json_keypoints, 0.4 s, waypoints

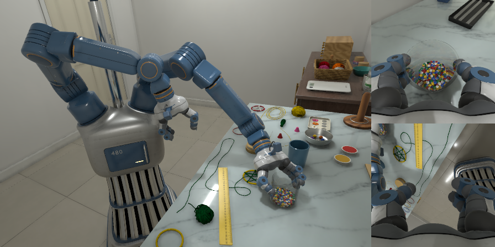R 430 204 204, 8 30 -95, -32 -90 -31, 59, tips 0 -42 116, 15 40 117, -15 40 117. L 638 452 60, 86 2 -50, 2 -100 0, 70, tips 0 46 115, 16 -46 117, -15 -48 117. Camera 1076 70 555, -87 20 -45, 27 96 -8
{"right": {"points": [420.3, 168.0, 317.7, 442.1, 239.4, 215.8, 416.9, 168.2, 191.4], "thumb": [0.0, -41.7, 115.5], "index": [15.3, 40.2, 117.3], "middle": [-15.2, 40.3, 117.3]}, "left": {"points": [534.3, 449.6, 120.1, 639.1, 406.8, 59.8, 637.0, 496.9, 59.6], "thumb": [0.0, 45.7, 115.3], "index": [15.7, -46.5, 117.3], "middle": [-15.2, -47.6, 117.2]}}

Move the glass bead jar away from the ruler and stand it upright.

{"right": {"points": [420.2, 167.9, 317.9, 442.2, 239.8, 216.1, 416.7, 167.7, 191.4], "thumb": [0.0, -41.1, 115.4], "index": [15.3, 41.3, 117.0], "middle": [-15.2, 40.6, 117.3]}, "left": {"points": [511.4, 448.9, 137.6, 616.8, 390.4, 77.8, 613.9, 512.1, 77.6], "thumb": [0.0, 64.1, 115.4], "index": [15.6, -65.3, 116.9], "middle": [-15.2, -63.5, 117.3]}}
